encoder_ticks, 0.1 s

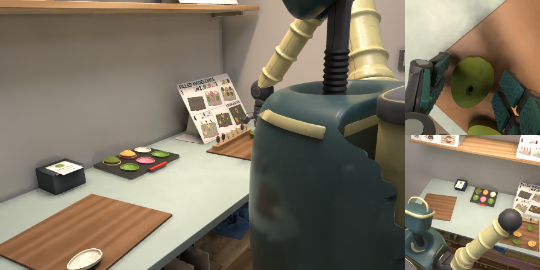R joints 156 24 -8 121 -33 -35 -41, 596 -404 42, 0 0 -100, 78 -62 0, 66. Torso joints 530. Base. Camera -312 592 514, 76 -58 -29, -62 -78 -5
3828,2319,1959,3424,1671,1645,1581,66,530,0,0,2048

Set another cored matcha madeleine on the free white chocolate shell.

3827,2320,1959,3424,1671,1644,1580,48,530,0,0,2048
